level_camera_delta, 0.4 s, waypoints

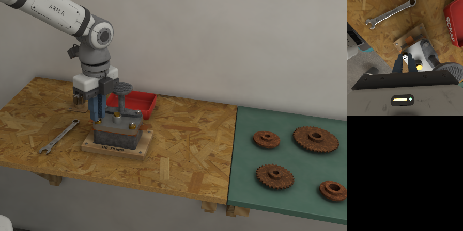R -162 581 913, 0 100 0, 62 0 79, 13. Camera 685, 3 53 85, 100 -6 0

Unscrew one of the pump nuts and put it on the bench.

R499499501500416500498
